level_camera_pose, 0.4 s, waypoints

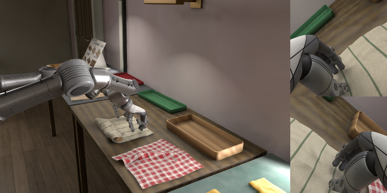R -38 591 1180, 0 100 -1, 88 1 47, 26, tips 15 30 134, 25 72 135, 7 72 136, -11 43 71. L -128 593 1348, 0 100 0, -88 0 -48, 28, tips 15 -29 134, 25 -73 135, 7 -73 135, -11 -43 72. Base. Camera 626, 0 34 94, 100 -1 0
R490648545500600499588501547026t500500500i500500500m500500500r500500500 L468648587500600500412500452028t500500500i500500500m500500500r500500500 B500500500

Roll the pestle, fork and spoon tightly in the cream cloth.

R500648550501600500588499547032t500497500i500503500m500503500 L477648591501600500412501452031t500502500i500499500m500498500
